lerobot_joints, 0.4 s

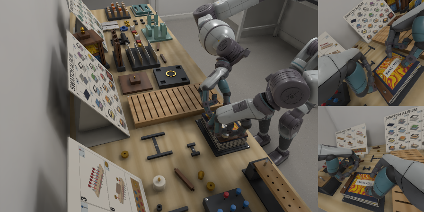R joints 89 28 -74 104 26 -54 107, 782 151 72, 12 70 -71, 98 -18 0, 21, tips 24 29 153, 23 87 154, 9 54 86. L joints 121 54 -104 93 81 -41 14, 835 255 72, 1 0 -100, -86 50 0, 10, tips 25 -36 134, 27 -77 135, 9 -55 81. Torso joints 411. Base. Camera 1245 590 650, -33 -66 -67, -89 45 -1
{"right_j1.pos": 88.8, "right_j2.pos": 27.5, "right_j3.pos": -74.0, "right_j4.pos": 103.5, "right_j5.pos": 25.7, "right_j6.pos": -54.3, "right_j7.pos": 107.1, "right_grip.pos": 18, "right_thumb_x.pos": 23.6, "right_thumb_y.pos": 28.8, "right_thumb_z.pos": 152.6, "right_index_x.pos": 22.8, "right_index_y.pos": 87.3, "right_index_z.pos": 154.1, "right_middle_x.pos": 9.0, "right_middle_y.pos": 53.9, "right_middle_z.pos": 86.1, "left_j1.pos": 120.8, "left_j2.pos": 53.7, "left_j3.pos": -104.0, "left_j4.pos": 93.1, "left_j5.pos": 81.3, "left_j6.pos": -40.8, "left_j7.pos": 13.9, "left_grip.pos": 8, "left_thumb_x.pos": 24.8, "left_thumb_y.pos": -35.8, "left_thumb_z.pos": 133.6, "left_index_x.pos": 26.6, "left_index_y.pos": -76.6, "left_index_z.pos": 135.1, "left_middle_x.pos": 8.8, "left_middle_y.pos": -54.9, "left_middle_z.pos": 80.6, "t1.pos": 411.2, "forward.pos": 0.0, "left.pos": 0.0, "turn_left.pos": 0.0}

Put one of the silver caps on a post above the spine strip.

{"right_j1.pos": 88.7, "right_j2.pos": 27.4, "right_j3.pos": -74.1, "right_j4.pos": 103.3, "right_j5.pos": 25.7, "right_j6.pos": -54.3, "right_j7.pos": 107.0, "right_grip.pos": 20, "right_thumb_x.pos": 21.5, "right_thumb_y.pos": 26.8, "right_thumb_z.pos": 152.7, "right_index_x.pos": 21.7, "right_index_y.pos": 89.2, "right_index_z.pos": 154.2, "right_middle_x.pos": 9.0, "right_middle_y.pos": 54.2, "right_middle_z.pos": 89.6, "left_j1.pos": 120.3, "left_j2.pos": 53.6, "left_j3.pos": -104.0, "left_j4.pos": 92.8, "left_j5.pos": 81.2, "left_j6.pos": -40.4, "left_j7.pos": 13.8, "left_grip.pos": 0, "left_thumb_x.pos": 25.2, "left_thumb_y.pos": -39.3, "left_thumb_z.pos": 132.7, "left_index_x.pos": 27.2, "left_index_y.pos": -73.1, "left_index_z.pos": 133.6, "left_middle_x.pos": 8.8, "left_middle_y.pos": -54.5, "left_middle_z.pos": 81.2, "t1.pos": 411.0, "forward.pos": 0.0, "left.pos": -0.2, "turn_left.pos": 0.0}
